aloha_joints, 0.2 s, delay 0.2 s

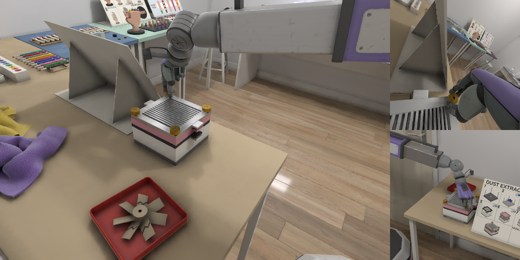R joints -3 80 184 -30 -56 57, 796 -25 879, 0 1 -100, 74 -67 -1, 17, tips 15 32 121, 24 63 123, 6 64 123, -8 29 70, -16 30 60. Torso joints 695. Base. Camera 391 517 1216, 40 -71 -58, -85 -52 5
[-0.054, 1.399, 0.184, -0.524, -0.981, 0.992, 0.18, 0.015, 0.032, 0.121, 0.024, 0.063, 0.123, 0.006, 0.064, 0.123, -0.008, 0.029, 0.070, -0.016, 0.030, 0.060, 0.695, 0.000, 0.000, 0.000]

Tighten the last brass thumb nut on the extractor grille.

[-0.103, 1.408, 0.222, -0.647, -1.268, 1.432, 0.02, 0.017, 0.050, 0.115, 0.022, 0.051, 0.120, 0.005, 0.053, 0.118, -0.008, 0.028, 0.065, -0.016, 0.030, 0.057, 0.695, 0.000, 0.000, 0.000]
